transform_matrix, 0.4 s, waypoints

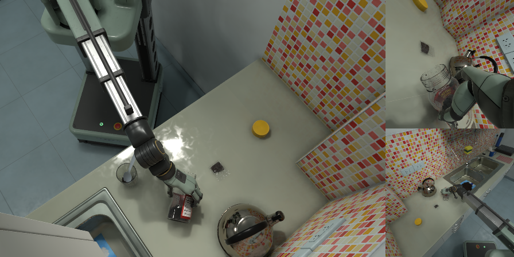R 664 499 925, 44 -1 -90, 4 100 0, 67, tips 16 8 125, 20 91 125, 4 88 125, -13 85 122. Camera 838 521 2004, -36 -2 -93, -13 99 3
matrix: -0.895 0.035 0.444 0.664 0.033 0.999 -0.013 0.499 -0.444 0.003 -0.896 0.925; gripper: 0.067; thumb: 0.016 0.008 0.125; index: 0.020 0.091 0.125; middle: 0.004 0.088 0.125; ring: -0.013 0.085 0.122

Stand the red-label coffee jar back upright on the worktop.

matrix: -0.924 0.035 0.380 0.664 0.033 0.999 -0.014 0.498 -0.381 0.000 -0.925 0.953; gripper: 0.052; thumb: 0.016 0.048 0.116; index: 0.020 0.067 0.124; middle: 0.004 0.076 0.124; ring: -0.012 0.079 0.122
